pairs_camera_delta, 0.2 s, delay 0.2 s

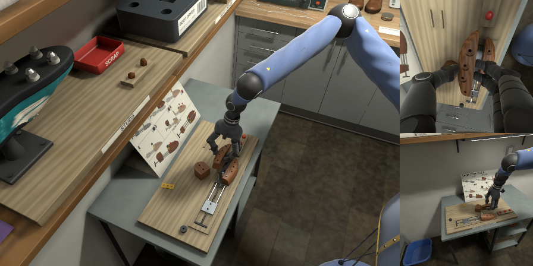R 90 85 1296, -15 74 66, 91 37 -20, 27, tips 0 -25 176, 15 25 178, -15 25 178. Base. Camera 1150, -3 -67 -74

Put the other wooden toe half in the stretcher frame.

position x=+5 y=+12 z=-18 rotation rx=-0.4 ry=+0.6 rz=+0.3 grip=-15 thumb thumb_x=+0 thumb_y=+17 thumb_z=-7 index index_x=+0 index_y=-13 index_z=-4 middle middle_x=+0 middle_y=-14 middle_z=-5 | base forward=+0 left=+0 turn_left=+0.0
